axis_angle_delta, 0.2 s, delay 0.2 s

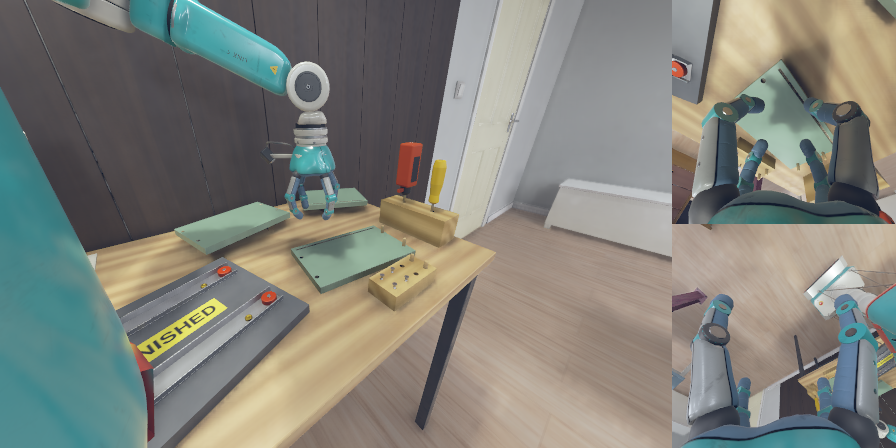R 306 -456 529, 0 0 -100, 0 100 0, 126, tips 0 -73 123, 72 0 123, 0 72 123, -72 0 123. L 415 410 115, 1 -1 -100, 9 100 -1, 60, tips 0 37 123, 36 0 123, 0 -37 123, -36 0 123. Base. Head 46 26. Camera 141 66 290, 63 65 -43, 72 -70 0

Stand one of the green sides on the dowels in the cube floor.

right position: 0.0 0.0 0.0; index: 0.0 0.0 0.0; ring: 0.0 0.0 0.0
left position: 1.0 2.1 0.3; rotation: -0.19 -0.27 -0.95 17.6; gripper: 6.0; thumb: 0.0 0.0 0.0; index: 0.0 0.0 0.0; middle: 0.0 0.0 0.0; ring: 0.1 0.0 0.0
base: 0.0 0.0 0.0
head: -0.1 0.0
